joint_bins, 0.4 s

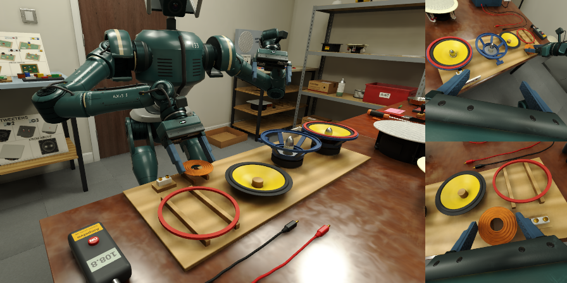R joints 60 42 -68 113 34 -72 -124, 551 -130 49, 69 15 -71, 21 -98 0, 83. L joints 23 59 15 143 -96 92 25, 371 243 218, 63 -41 -66, -49 -87 7, 110. Torso joints 243. Base. Camera 1054 -372 332, -81 46 -37, 48 88 4

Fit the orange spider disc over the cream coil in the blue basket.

149 94 132 112 147 116 108 179 129 129 127 128 129 128 128 255 127 128 128 128
